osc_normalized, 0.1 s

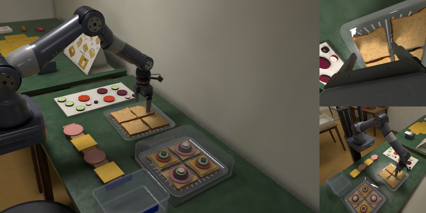R 651 29 850, -1 0 -100, -3 -100 0, 105. Base. Camera -27 -1044 1599, 51 69 -51, 83 -56 6

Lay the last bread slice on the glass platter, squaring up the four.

[-0.006, -0.002, -0.048, 0.000, 0.000, 0.000, -0.92, 0.000, 0.000, 0.000]
